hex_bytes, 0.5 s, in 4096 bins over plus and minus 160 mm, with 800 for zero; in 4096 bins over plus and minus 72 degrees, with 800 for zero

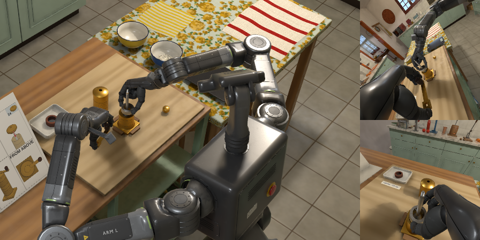R -42 1464 1447, -29 88 -37, -79 0 62, 24, tips 15 19 124, 15 72 125, 6 45 63, -10 42 56, -22 42 51. L -109 1331 1192, 7 98 19, -35 21 -91, 68, tips 15 -6 124, 24 -93 126, 6 -85 125, -10 -43 56, -22 -42 51. Base. Camera 1571, 7 72 69, 100 -9 0

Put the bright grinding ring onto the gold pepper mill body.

7F4810849800800800E8E80C7FC7FD80080080080080080080080080080080080080080080080080080071B8157F57FD800800800800800800800800800800800800800800800
